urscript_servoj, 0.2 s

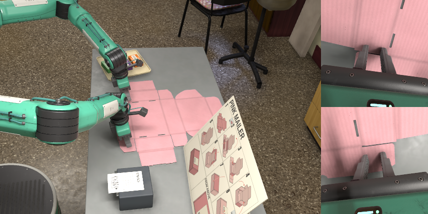R joints 101 31 -126 98 83 -54 68, 632 -164 817, 21 1 -98, 3 -100 0, 26. L joints 84 27 -101 89 72 -71 67, 668 109 817, 23 0 -97, 3 -100 1, 26. Torso joints 594. Base. Camera 513 -1128 1847, 18 73 -66, 98 -20 5
servoj([1.7612, 0.5360, -2.1908, 1.7057, 1.4480, -0.9392, 1.1867]) # right
rq_move(195) # right
servoj([1.4631, 0.4787, -1.7581, 1.5446, 1.2594, -1.2311, 1.1770]) # left
rq_move(195) # left
set_torso([0.594])
set_base([0.000, 0.000, 0.0000])

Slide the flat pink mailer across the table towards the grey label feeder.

servoj([1.7327, 0.6193, -2.1538, 1.8073, 1.3708, -0.9798, 1.2116]) # right
rq_move(194) # right
servoj([1.4597, 0.4899, -1.7702, 1.6529, 1.2303, -1.2582, 1.2906]) # left
rq_move(194) # left
set_torso([0.592])
set_base([0.000, 0.000, 0.0001])
